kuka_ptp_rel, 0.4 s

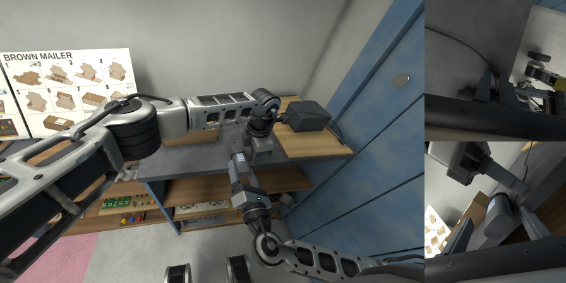R joints -2 40 -64 125 -77 -69 133, 368 -134 840, 100 0 0, 1 -77 -64, 78. L joints 82 -21 -95 53 -93 78 -16, 414 -194 833, 0 -10 -99, -100 0 0, 15. Torso joints 360. Base. Camera 120 -10 1234, 69 -9 -72, -13 -99 0

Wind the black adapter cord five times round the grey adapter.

R: PTP_REL {A1 2.92, A2 1.14, A3 -3.63, A4 -0.12, A5 0.70, A6 -2.87, A7 -45.34}
L: PTP_REL {A1 0.02, A2 -0.02, A3 0.02, A4 -0.05, A5 0.02, A6 0.03, A7 -0.04}
